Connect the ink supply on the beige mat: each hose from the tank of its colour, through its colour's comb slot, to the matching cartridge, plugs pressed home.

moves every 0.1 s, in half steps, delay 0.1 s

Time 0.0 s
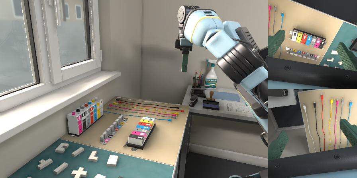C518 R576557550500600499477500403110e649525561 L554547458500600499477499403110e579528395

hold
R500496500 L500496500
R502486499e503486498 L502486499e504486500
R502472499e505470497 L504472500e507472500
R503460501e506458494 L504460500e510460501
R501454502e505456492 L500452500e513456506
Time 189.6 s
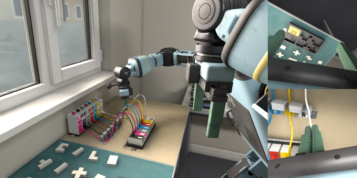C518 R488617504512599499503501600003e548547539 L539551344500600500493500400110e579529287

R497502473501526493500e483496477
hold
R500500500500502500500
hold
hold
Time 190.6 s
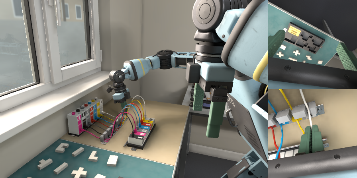C518 R488623501520598491539500592003e545551536 L539551344500600500493500400110e579529287

R505540496
R504526498
R500510500
hold
hold
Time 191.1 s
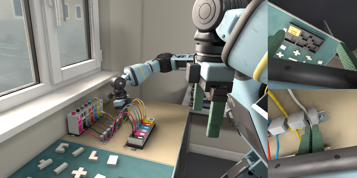C518 R489630500521597492539500592003e545554535 L539551344500600500493500400110e579529287

R500500500500500500516
hold
hold
hold
R498500501500500500510
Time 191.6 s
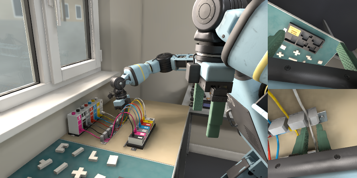C518 R489630500521597492539500592019e545554535 L539551344500600500493500400110e579529287

R492498508
R487494514
R486478513
R485460506502500504500
R473446509509500520500
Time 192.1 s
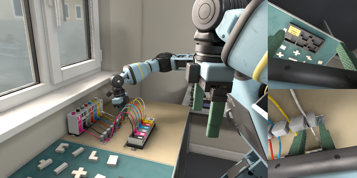C518 R486625503520598492539500592029e545552535 L539551344500600500493500400110e579529287

R457436516517500539500
R451420517514498538500
R461414510508498525531
R491410495505496511500
R520408481502494504500e514446512
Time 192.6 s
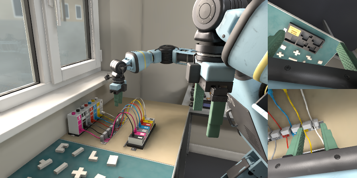C518 R477606506495600502538500593041e548542539 L539551344500600500493500400110e579529287

R523408483500494500500e512452508
R514414492499496498500e511460504
R506434498499496498500
R500456500
R499476498
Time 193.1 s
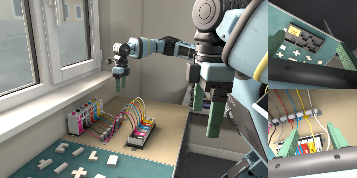C518 R481584503495600502533500594060e551530541 L539551344500600500493500400110e579529287

hold
R500500500
hold
hold
hold
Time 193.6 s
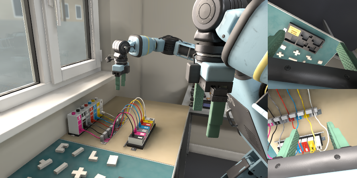C518 R481583502495600502533500594060e551530540 L539551344500600500493500400110e579529287

hold
hold
hold
hold
hold
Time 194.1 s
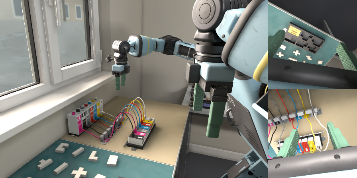C518 R481583502495600502533500594060e550530540 L539551344500600500493500400110e579529287

done
